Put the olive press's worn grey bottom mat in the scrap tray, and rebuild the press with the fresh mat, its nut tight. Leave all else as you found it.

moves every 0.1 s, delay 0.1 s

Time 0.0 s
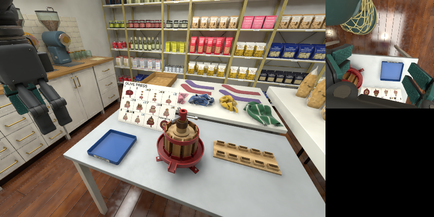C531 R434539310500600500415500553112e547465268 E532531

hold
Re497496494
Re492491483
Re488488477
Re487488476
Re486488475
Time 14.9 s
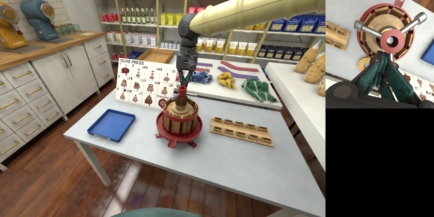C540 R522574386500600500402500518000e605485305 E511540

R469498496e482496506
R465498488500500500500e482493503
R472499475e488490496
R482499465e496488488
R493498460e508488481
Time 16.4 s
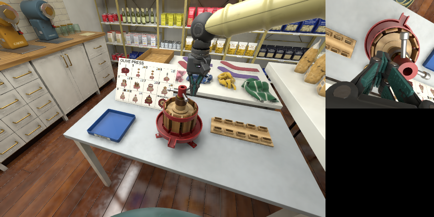C540 R531572378500600499402500518000e615484298 E511540

R470500529e469502525
R461499514e468498519
R457498499e471494511
R461499482e478491502
R470499470e487488493
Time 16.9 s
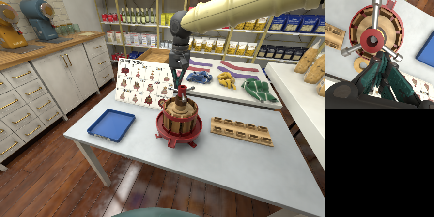C540 R512572382501600500402501518000e599483306 E511540

R485498462e500487485
R499498459e512488479
R515499462e523491476
R527499469e530496475
R537499483e534502478
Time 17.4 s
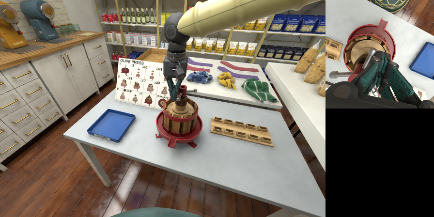C540 R515572363500600501402500518000e607477295 E511540

R542500497e534507483
R540499513e526510492
R532499526e515512502
R518500537e502511513
R504501541e489509522
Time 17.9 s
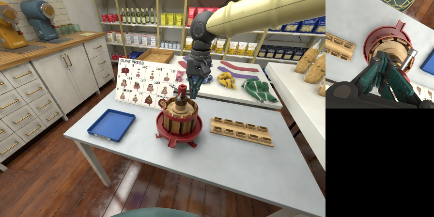C540 R532571372499600500402500518000e618482293 E511540

R488500539e479507527
R476500534
R465500522
R458499508e468497517
R458498491e475494508
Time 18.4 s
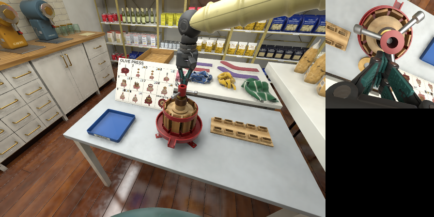C540 R519571386500600499402500518000e603484306 E511540

R465499477e482490498
R476498465e493487489
R490498459e505487482
R507499460e518489477
R521499465e527493475
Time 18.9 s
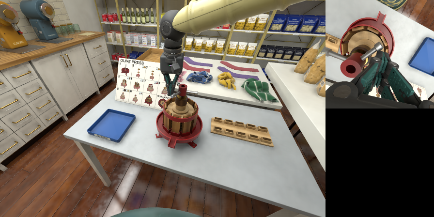C540 R509571370501600501402501518000e599479301 E511540

R533499475e532499476
R539499488e534505479
R541499505e530509487
R538499519e522511497
R526501532e510511508
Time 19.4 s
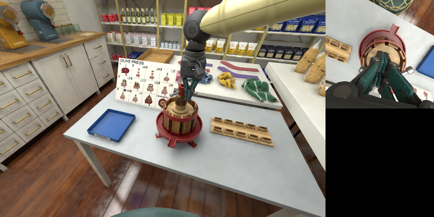C540 R529570365500600500402500518000e618480290 E511540

R513501539e496510517
R497500541e484508524
R482499538e475505527
R470500528e469502525
R461500515e467499520
